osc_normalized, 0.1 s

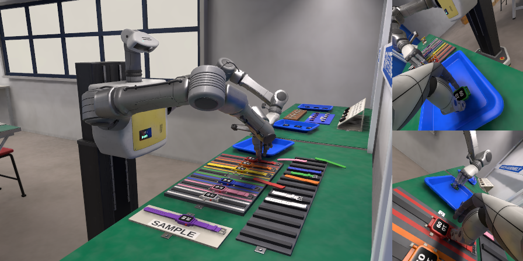R 499 253 25, 1 16 -99, 0 99 16, 25, tips 16 32 132, 26 73 135, 7 73 135, -11 44 71. L 438 515 10, 0 0 -100, 21 98 0, 19, tips 15 -27 135, 16 -78 136, 7 -47 80, -11 -43 71. Base. Camera 851 -955 444, -47 85 -24, 88 48 -1

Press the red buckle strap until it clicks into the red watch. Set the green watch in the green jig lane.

[0.009, 0.000, 0.041, 0.000, 0.000, 0.000, 0.43, 0.000, 0.000, 0.000, 0.000, 0.000, 0.000, 0.000, 0.000, 0.000, 0.000, 0.000, 0.000, 0.003, 0.004, -0.004, 0.000, 0.000, 0.000, 0.92, 0.000, -0.028, -0.006, 0.006, 0.026, -0.005, 0.000, 0.000, -0.007, 0.000, 0.000, -0.007, 0.000, 0.000, 0.000]
